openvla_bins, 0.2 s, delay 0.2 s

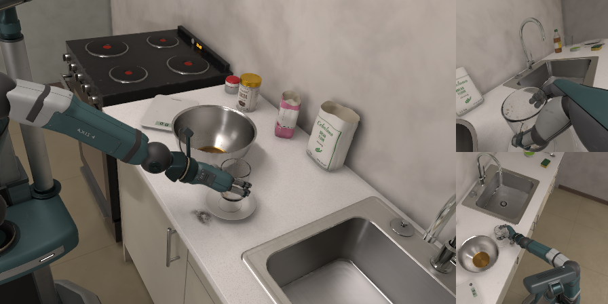R 17 73 1070, 46 10 88, 76 46 -46, 68, tips 16 7 126, 21 90 127, 4 90 126. Camera 797, 11 -79 -60

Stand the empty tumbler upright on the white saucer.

127 137 135 128 128 128 140 128 128 128 128 128 128 128 128 128
